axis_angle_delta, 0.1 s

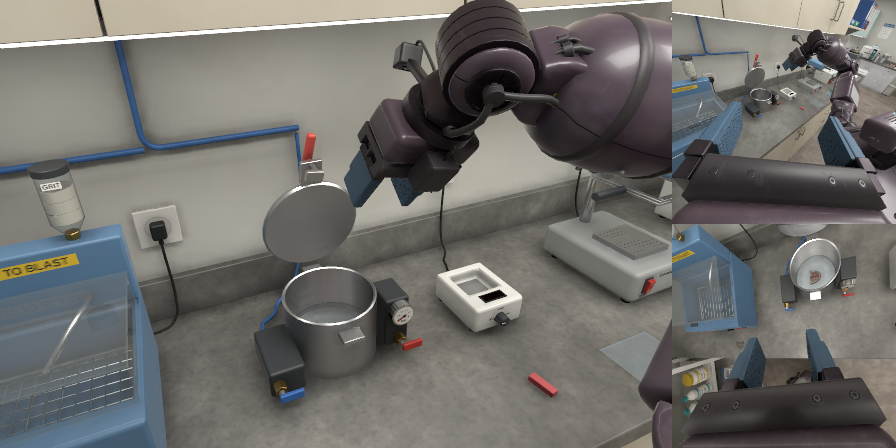R 402 -459 454, 55 -23 -81, -64 -74 -22, 52. L 460 76 565, -4 -100 -7, -100 4 -1, 94. Camera 272 -30 654, 35 -81 -48, -92 -38 -3

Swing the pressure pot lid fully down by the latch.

right position: 3.0 -4.0 -1.7; rotation: -0.74 -0.55 -0.38 3.9
left position: 0.1 0.0 -0.1
